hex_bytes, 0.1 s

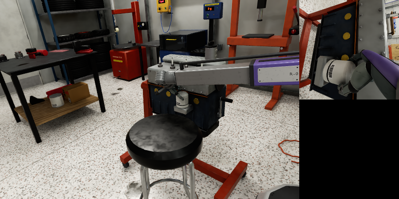R 153 507 1169, 64 77 -1, 1 0 100, 71, tips 17 4 123, 26 90 123, 7 91 123, -7 29 64, -17 31 56. Camera 1300, -4 40 91, 100 9 0

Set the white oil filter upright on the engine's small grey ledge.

8057F48027807FA7643B7800800800800800800800800800800800800800800800
